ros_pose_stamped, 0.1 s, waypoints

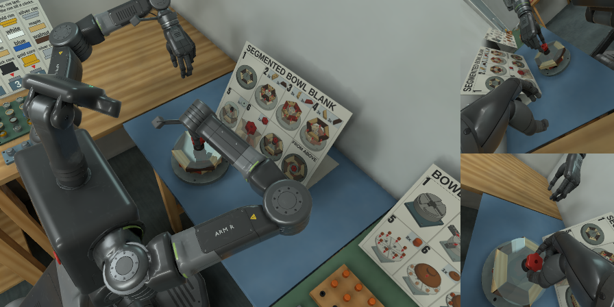R 384 84 121, 0 0 -100, 53 85 0, 23, tips 15 20 124, 14 73 125, 7 44 69, -10 41 63, -21 40 56. L 487 344 164, 0 1 -100, 1 100 1, 48, tips 15 -15 125, 23 -78 126, 6 -79 126, -10 -40 66, -21 -39 60. Base. Camera 59 -531 931, 36 50 -79, 80 -59 -1
right_pose: {position: {x: 0.3837, y: 0.0838, z: 0.1209}, orientation: {x: 0.278, y: 0.961, z: 0.001, w: 0.001}}
right_gripper: {position: 0.0232}
right_thumb: {thumb_x: 0.0154, thumb_y: 0.0204, thumb_z: 0.1245}
right_index: {index_x: 0.0144, index_y: 0.0732, index_z: 0.1252}
right_middle: {middle_x: 0.0066, middle_y: 0.0440, middle_z: 0.0694}
right_ring: {ring_x: -0.0097, ring_y: 0.0411, ring_z: 0.0625}
right_little: {little_x: -0.0212, little_y: 0.0400, little_z: 0.0562}
left_pose: {position: {x: 0.4871, y: 0.3444, z: 0.1639}, orientation: {x: 0.004, y: 1.000, z: 0.005, w: 0.000}}
left_gripper: {position: 0.0480}
left_thumb: {thumb_x: 0.0151, thumb_y: -0.0153, thumb_z: 0.1248}
left_index: {index_x: 0.0235, index_y: -0.0781, index_z: 0.1258}
left_middle: {middle_x: 0.0060, middle_y: -0.0786, middle_z: 0.1256}
left_ring: {ring_x: -0.0099, ring_y: -0.0404, ring_z: 0.0659}
left_little: {little_x: -0.0213, little_y: -0.0393, little_z: 0.0598}
base: {forward: 0.0000, left: 0.0000, turn_left: 0.000}

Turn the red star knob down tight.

right_pose: {position: {x: 0.3834, y: 0.0844, z: 0.1219}, orientation: {x: 0.275, y: 0.961, z: 0.002, w: -0.002}}
right_gripper: {position: 0.0269}
right_thumb: {thumb_x: 0.0022, thumb_y: 0.0192, thumb_z: 0.1238}
right_index: {index_x: 0.0278, index_y: 0.0747, index_z: 0.1251}
right_middle: {middle_x: 0.0066, middle_y: 0.0440, middle_z: 0.0696}
right_ring: {ring_x: -0.0097, ring_y: 0.0410, ring_z: 0.0622}
right_little: {little_x: -0.0208, little_y: 0.0401, little_z: 0.0558}
left_pose: {position: {x: 0.4870, y: 0.3441, z: 0.1636}, orientation: {x: 0.001, y: 1.000, z: 0.005, w: 0.000}}
left_gripper: {position: 0.0478}
left_thumb: {thumb_x: 0.0150, thumb_y: -0.0156, thumb_z: 0.1247}
left_middle: {middle_x: 0.0060, middle_y: -0.0785, middle_z: 0.1256}
left_ring: {ring_x: -0.0099, ring_y: -0.0405, ring_z: 0.0659}
left_little: {little_x: -0.0210, little_y: -0.0394, little_z: 0.0593}
base: {forward: -0.0002, left: 0.0001, turn_left: 0.000}
